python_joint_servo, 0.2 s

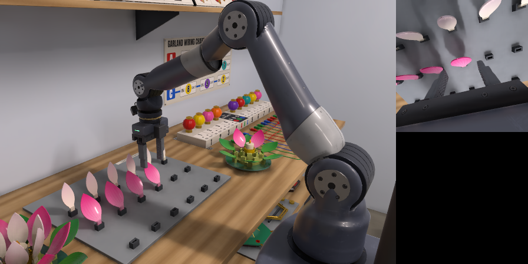R joints 2 46 70 0 67 -3, 578 -17 103, -5 0 -100, 3 -100 0, 64. Torso joints 470. Base. Camera -26 664 525, 51 -79 -34, -83 -56 4
arm.servo_j([0.034, 0.797, 1.227, 0.000, 1.166, -0.061])
arm.gripper.move(0.064)
torso.move(0.470)
base.move(0.000, 0.000, 0.000)

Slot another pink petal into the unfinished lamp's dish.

arm.servo_j([0.036, 0.836, 1.249, 0.005, 1.104, -0.064])
